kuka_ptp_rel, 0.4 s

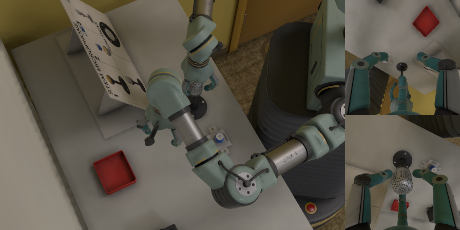R joints 100 2 -88 93 -117 111 121, 429 85 159, 0 0 -100, -42 91 0, 52, tips 0 -34 146, 29 17 147, -29 17 146. L joints 109 47 -83 93 -130 141 8, 492 289 276, 0 0 -100, 97 24 0, 72, tips 0 44 147, 38 -22 147, -38 -22 147. Torso joints 299. Base. Camera 403 880 1687, 5 -41 -91, -99 -14 1

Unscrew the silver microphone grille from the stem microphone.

R: PTP_REL {A1 -2.05, A2 -0.24, A3 2.55, A4 -0.26, A5 -4.10, A6 4.01, A7 28.43}
R: GRIP(38.1)
R: SET_thumb({thumb_x 0.0, thumb_y 5.3, thumb_z 0.0})
R: SET_index({index_x -4.9, index_y -3.0, index_z 0.0})
R: SET_middle({middle_x 5.1, middle_y -2.4, middle_z 0.0})
